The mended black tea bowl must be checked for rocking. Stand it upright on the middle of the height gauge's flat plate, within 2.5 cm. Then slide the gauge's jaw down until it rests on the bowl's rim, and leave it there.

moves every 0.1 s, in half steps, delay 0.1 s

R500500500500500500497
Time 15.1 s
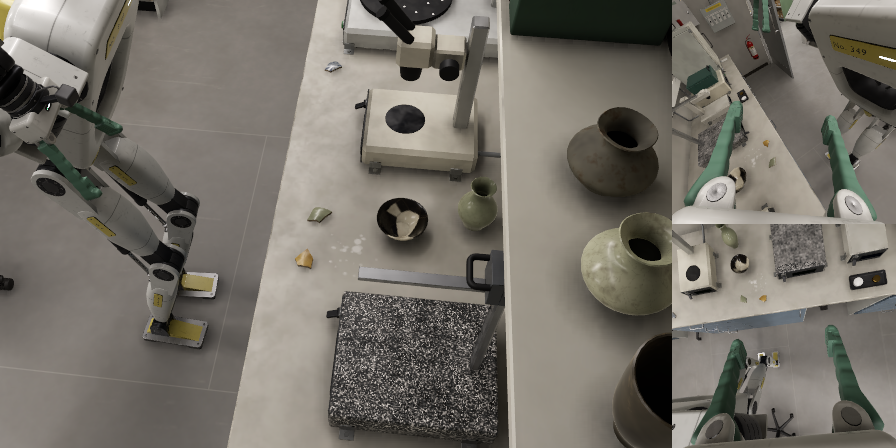C555 R399728445547588501492505400124e304694413 L451726563457543421432541560124e452733681

R508506501502500500500e502500500
R524516500506500501491e506498497
R543530502512500502500e509496495
R561544505518500501493e527502480
R574554507522502501500
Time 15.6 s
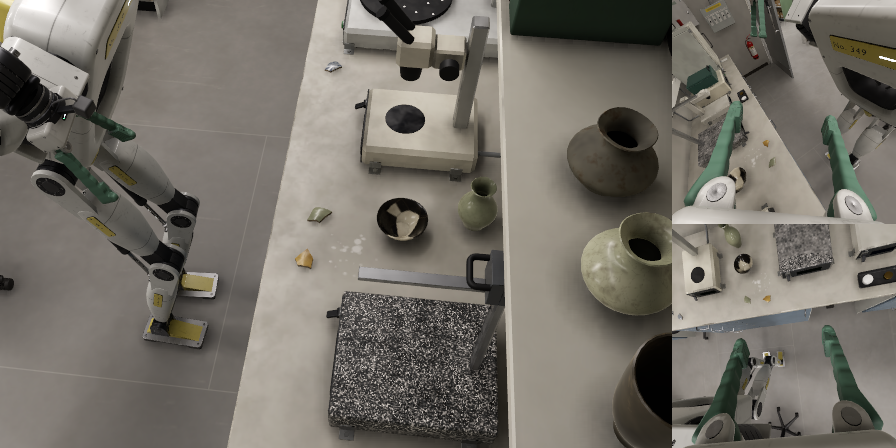C555 R406732445546588507492512401113e305693412 L451726563457544421432542560124e452733681

R580560508522502501491
R584564510522502499500
R583566512522502499490
R579568517522504497500
R578568519519506495489
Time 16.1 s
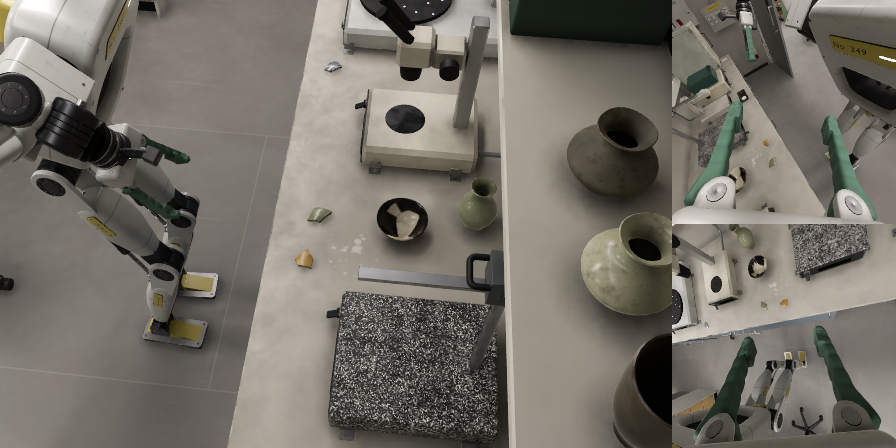C555 R428750448545586525490533406091e325700398 L451726563457544421432541560124e452733681

R576570521518506495500
R574572523518506495488
R562560521513506494500
R541542516509506495500
R528530514505506495500
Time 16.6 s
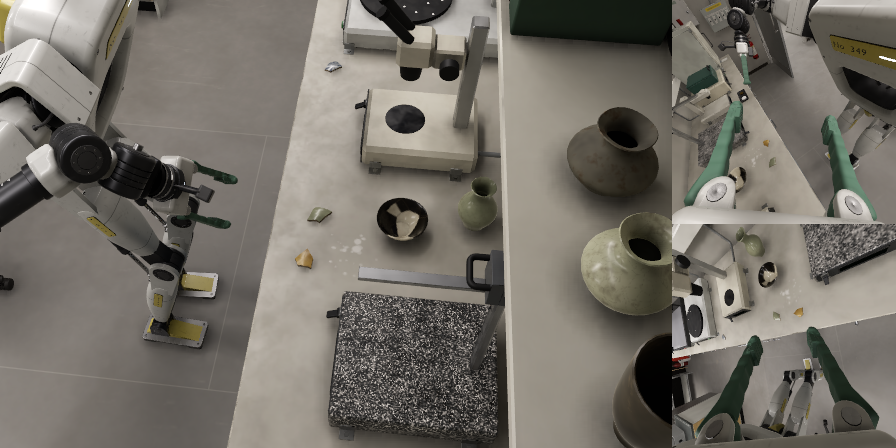C555 R446768453549580535487547413071e344715389 L451726562457544421432541560124e452733681

R526528512503504495500
R528530512506502497500e523524495
R530530512506504497490e516498500
R528532512504506497500e514480502
R527532516503504495500e515472504
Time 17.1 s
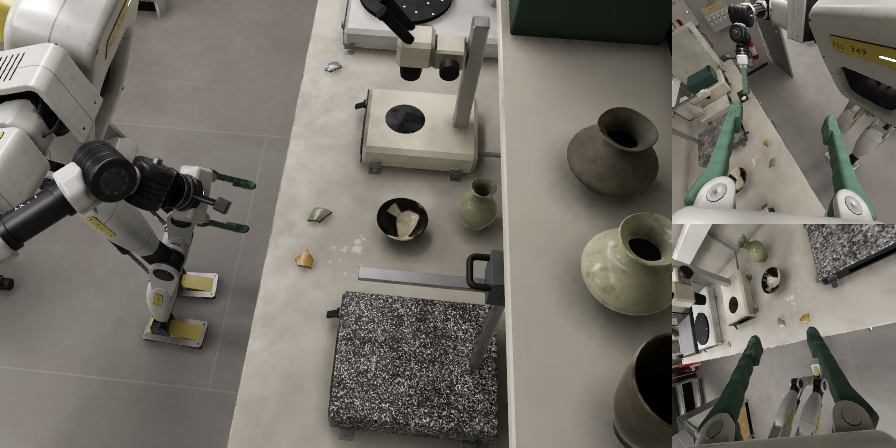C555 R454776457553576537485552416068e350722387 L451726562457544421432541560124e452732681

R529530516505504495500e517466506
R528532514505504495490e521464507
R531536516505504495500e529462508
R535540517503506495500e544460510
R535540519503506495500e554462512
